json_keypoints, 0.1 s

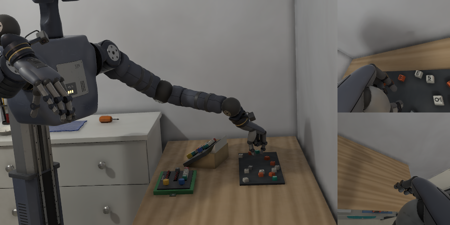R 436 -427 442, 0 0 -100, 100 0 0, 96, tips 15 -12 123, 21 106 124, 4 106 125, -13 107 122, -28 104 102. L 515 573 71, 1 -1 -100, -49 -87 1, 11, tips 15 -28 124, 15 -65 125, 7 -44 75, -10 -40 66, -21 -39 60. Base. Camera 1296 -1282 675, -53 83 -21, 85 52 -7
{"right": {"points": [435.6, -427.2, 562.1, 377.6, -427.2, 442.1, 493.6, -427.3, 442.2], "thumb": [14.9, -12.0, 123.1], "index": [21.1, 105.6, 124.2], "middle": [3.9, 106.3, 125.3], "ring": [-12.6, 106.7, 121.6], "little": [-28.2, 104.4, 102.2]}, "left": {"points": [513.7, 574.4, 190.7, 506.9, 559.1, 70.9, 522.3, 586.2, 70.6], "thumb": [15.2, -28.3, 124.4], "index": [15.3, -65.1, 125.0], "middle": [6.6, -43.9, 74.7], "ring": [-9.8, -39.9, 66.1], "little": [-21.4, -39.0, 59.8]}, "base": [0.0, 0.0, 0.000]}

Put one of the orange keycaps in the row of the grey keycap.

{"right": {"points": [435.7, -427.7, 561.7, 377.7, -427.6, 441.7, 493.7, -427.6, 441.6]}, "left": {"points": [537.3, 598.9, 188.8, 535.4, 583.4, 68.8, 539.8, 614.2, 68.8], "thumb": [15.1, -28.5, 124.3], "index": [15.1, -65.6, 125.2], "middle": [6.5, -43.8, 74.7], "ring": [-10.1, -40.0, 66.3], "little": [-21.0, -38.3, 59.8]}}
